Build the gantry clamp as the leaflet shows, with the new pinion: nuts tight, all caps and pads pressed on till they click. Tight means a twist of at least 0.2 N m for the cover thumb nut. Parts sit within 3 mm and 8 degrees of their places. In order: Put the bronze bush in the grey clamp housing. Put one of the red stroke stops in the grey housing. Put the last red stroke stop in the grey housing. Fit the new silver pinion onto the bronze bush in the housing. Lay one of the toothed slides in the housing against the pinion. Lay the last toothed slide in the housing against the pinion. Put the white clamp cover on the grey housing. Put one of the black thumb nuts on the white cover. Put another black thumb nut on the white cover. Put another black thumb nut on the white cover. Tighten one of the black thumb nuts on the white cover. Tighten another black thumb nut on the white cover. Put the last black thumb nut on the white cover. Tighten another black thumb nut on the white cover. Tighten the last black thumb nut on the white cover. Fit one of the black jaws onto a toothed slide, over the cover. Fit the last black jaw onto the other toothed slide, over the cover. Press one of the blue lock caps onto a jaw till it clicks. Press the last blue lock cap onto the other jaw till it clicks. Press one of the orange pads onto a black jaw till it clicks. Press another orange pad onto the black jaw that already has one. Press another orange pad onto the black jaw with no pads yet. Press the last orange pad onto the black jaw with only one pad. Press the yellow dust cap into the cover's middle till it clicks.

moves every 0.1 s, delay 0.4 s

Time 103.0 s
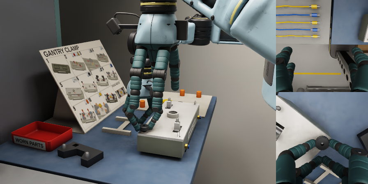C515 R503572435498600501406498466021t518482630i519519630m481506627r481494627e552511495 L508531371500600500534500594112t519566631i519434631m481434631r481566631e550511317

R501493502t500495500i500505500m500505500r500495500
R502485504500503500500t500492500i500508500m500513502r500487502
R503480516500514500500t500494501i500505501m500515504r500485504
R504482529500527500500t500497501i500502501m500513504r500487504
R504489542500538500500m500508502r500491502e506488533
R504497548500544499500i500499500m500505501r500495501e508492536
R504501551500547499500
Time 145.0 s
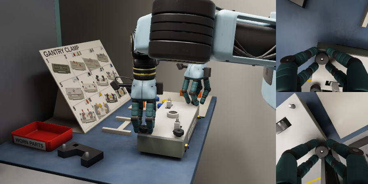C515 R552572491500600500570500571016t518484631i519516631m481515631r481484631e594510554 L504572431500600500507500600015t518516631i519484631m481485631r481516631e516504356

R501500500500427500500e500498499 L501499500500426500500
R501499500500427500500 L501499499500426500500e500496503
R501499500500427500500 L501500500500427500500
R501499503500427500500 L499500502500427500500
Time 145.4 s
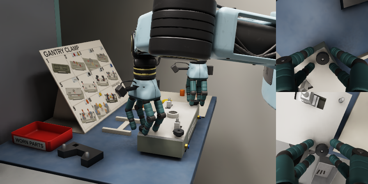C515 R552571491499600500501500600031t518477631i519523631m481523631r481477631e594510554 L504572430500600500436500577030t518524631i519477631m481477631r481523631e516503356

R500500506500427500500 L496500504500427500500e499494506
R497500507501427500500 L494499503500426500500
R495500507501428500500t500506500i500494500m500494500r500507500 L492499501500429500500t500494500i500506500m500506500r500494500
R493499506501438500500t500503499i500495499m500495499r500505499 L491499499500439500500i500511500m500511500r500489500
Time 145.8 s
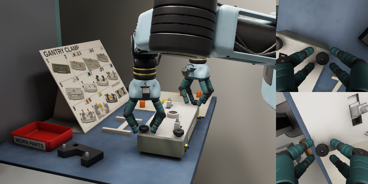C515 R552571491499600500417500556031t518476631i519524631m481524631r481476631e594509554 L504571430500600500401500489031t518524631i519476631m481476631r481524631e516502356

R493499504500452500500t500513496i500481494m500481494r500519494 L491500498500453500500t500494500i500505500m500505500r500493500
R495499502500471500500t500505500i500495500m500495500r500505500 L494500498500471501500t500494500i500502500m500506500r500495500
Rt500499501i500501500m500498501r500503501 L496500499500486501500t500493497i500510496m500508497r500493497
Rt500504499i500491498m500498500r500502500 Lt500483492i500528487m500523488r500478489
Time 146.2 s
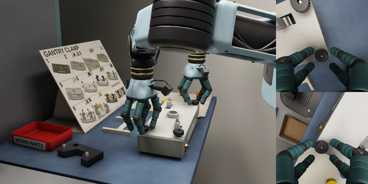C515 R551572493500600500404500472029t518477631i519523631m481523631r481477631e596510554 L502571432500600500445500417029t518523631i519477631m481477631r481523631e516500358

Rt500516493i500474488m500481490r500520490 L499500500t500475487i500540477m500533479r500467480
Rt500526487i500461477m500467479r500533478 Lm500527482r500473482
Rt500527485i500459473m500469478r500531477 Lt500474487i500540475
R501500501500506500500t500528486i500458473 L500499501500506500500t500473486i500543472m500527481r500473481
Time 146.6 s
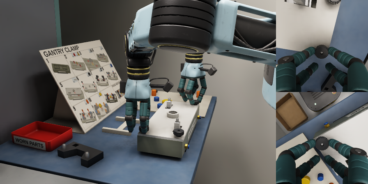C515 R549571494500600500425500434023t519481631i519520632m481513630r481487630e596511554 L500571431500600500485500401022t519518632i519480632m481486631r481514631e516500358

R502501502500515500500t500527486r500528480e502496500 L500499503500516500500t500472485i500543471m500527480r500473480
R504501503500530500500 L501500505500530500500e498501505
R506501503500544500500 L503500507500545500500e498500505
R507501503500555500500 L504499508500555500500e498499505
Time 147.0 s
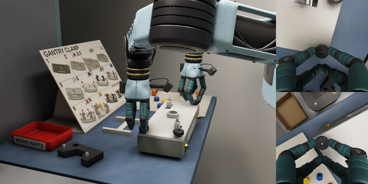C515 R549571494500600500425500434019t519483630i519518631m481505627r481495627e595511554 L500572431500600500486500401019t519517631i519482631m481495627r481505627e516500358

R508501502500560500500 L506499508500561501500
R508501500500562500500 L506499508501562501500
R509501499500562500500 L508499507500563500500
R508501498500562500500 L509499505500563500500
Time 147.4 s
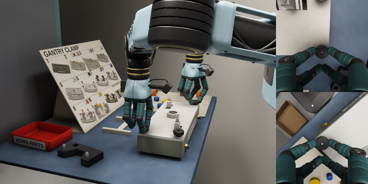C515 R549572494500600500413500451019t519483630i519518631m481505627r481495627e597509554 L500572432500600500465500406019t519517631i519482631m481495627r481505627e515500359

R507501496500562500500 L510499504500563500500
R507501495499563500500 L511499502500563500500
R506500494499563500500 L511499501500562500500e500502498
R504500493499563500500 L511499499500562500500e501500497
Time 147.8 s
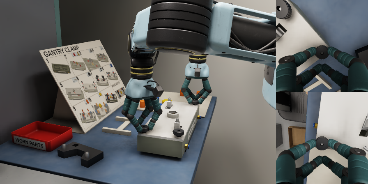C515 R553572494499600500404499527019t519483630i519518631m481505627r481495627e599510555 L503572434500600500409500459018t520517630i519483631m481495627r481505627e515501360

R503500492500562500500 L511499497500563500500e502499494
R501500492500562500500e489497495 L510499496500563500500
R500500492500562500500e490498497 L509499494500563500500
R498500492499562500500e490497496 L508499493500563500500i501542472m500527480
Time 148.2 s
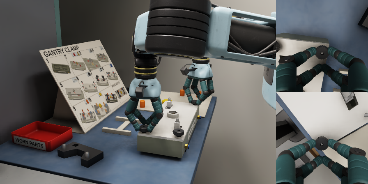C515 R555572493499600500447500585019t518482630i519517631m481505627r481495627e599511555 L505572434500600500405500531018t520517630i519483631m481495627r481505627e515503360

R497500493499562500500 L507499492500563500500i501542472
R495500494499563501500 L505499491500562500500t498472485i501542472
R494500495500563501500 L504499491500562500500i502542471
R493500496500563500500 L502499490499563500500i502542471
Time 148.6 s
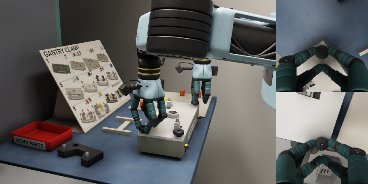C515 R555572490500600501518500598019t518482630i519517631m481505627r481495627e596510554 L507572432500600500450500587018t520517630i519483631m481495627r481505627e515503358

R493500497500562500500e492498497 L501499490499563500500t499472485i502542471
R493500497499562500500e493497496 L499499491499563500500i502542471
R494500497500562501500 L497499491500563500500i502542472e502501496
R494499495500557501500t500522489i500460473r500528479 L497499491500557500500i502542472
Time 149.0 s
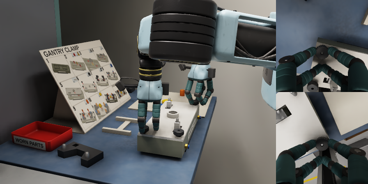C515 R554572488500600500573500568019t518482630i519518631m481505627r481495627e593510553 L508572430499600501512500599018t519517631i519483631m481495627r481505627e516504354

R494499493499547501500t499520489i500463475 L497499492500548500500t500474486i502542471
R494499492499532501500 L498499493500534499500i502543471
R494498490499517501500t499513493i500469477 Lt499475487i502543471
R493498490500507501500t499509496i500469477m500470478r500530478 L500499495501509499500i502543471
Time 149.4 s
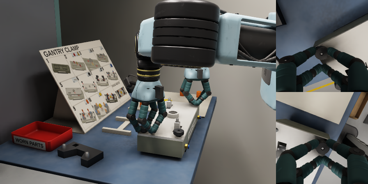C515 R551572489500600500600500492009t519489628i519514630m481505627r481495627e591509552 L506572428499600500581501559017t519516630i519482631m481495627r481505627e517505352

L501499495i502543470
Li502543470
Li502543470
R494499490t499509496i500469478 Li502543470
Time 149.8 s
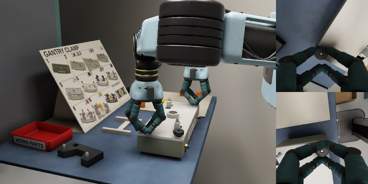C515 R551572490500600500587500450000t520500622i519507628m481505627r481495627e591509552 L505572427499600499598501520017t520515630i519482632m481495627r481505627e517506351

R498499495t499502500i500478486m500479487r500521486 Li502543470
R502499500498500502500t499487506i500499499m500500499r500500499 Li502543470
R503499500t499477508i500515503m500516504r500483504 Li503543470
R502499500499499501500t499474508i500519504m500518504r500482504 Li503543470
R502500499500495500500t499477505i500520503 Lt499473485i500542472
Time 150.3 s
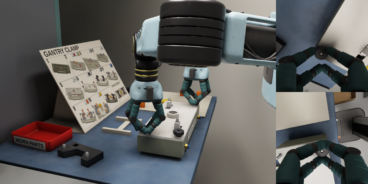C515 R551572490501600501586500449000t520501623i519506628m481505627r481495627e591509552 L505572427499600500598501518017t520515630i519482631m481495627r481505627e518506351

R503499498500490500500t500492501i500511501
R503499498501482500500t500500499i500503500
R502499498501476500500i500499500
R501499498501473500500i500498500
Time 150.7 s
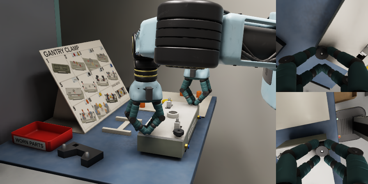C515 R551572490499600499586500449017t519482630i519516630m481515630r481485630e594509553 L505572427500600500598500518017t520516630i519483631m481495627r481505627e517506351

R501499497500471500500t500501500
R502499495500471501500
R503499492500471501500
R504499491501471501500
